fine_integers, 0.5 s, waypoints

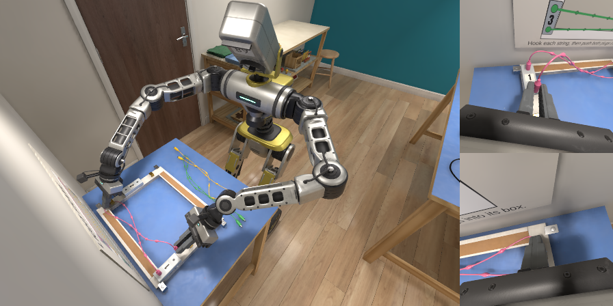R 697 -245 37, 50 -3 -87, -5 -100 1, 0. L 639 124 90, 74 -32 -59, -40 -91 -1, 10. Base. Camera 736 403 741, -55 -44 -71, -62 79 -1
69727,-24467,3698,30150,-731,8028,0,63876,12350,9020,25952,-5538,13158,1039,0,0,0

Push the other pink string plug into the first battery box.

69733,-24486,3676,30150,-734,8027,6,66432,12592,7884,25319,-5174,14112,19,16,-2,1
